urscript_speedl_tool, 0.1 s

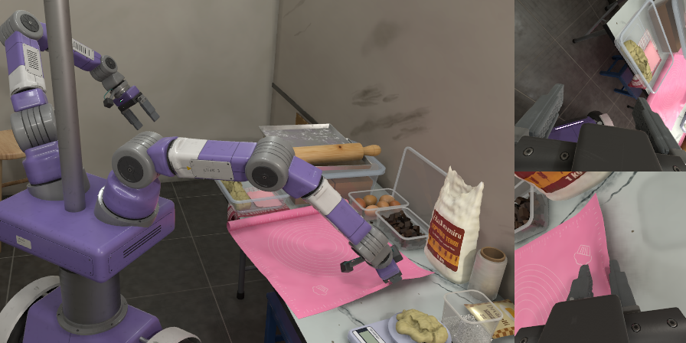R 411 839 1189, 49 72 49, 33 37 -87, 26. L -341 677 1775, 62 78 -2, 66 -54 -52, 94. Camera 892, 3 43 90, 100 -6 0

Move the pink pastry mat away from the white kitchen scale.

speedl(in_tool([-0.013, -0.029, -0.190, -0.18, -0.32, -0.16]), a=5) # right
rq_move(77) # right
speedl(in_tool([0.000, 0.000, 0.000, 0.00, 0.00, 0.00]), a=5) # left
rq_move(0) # left
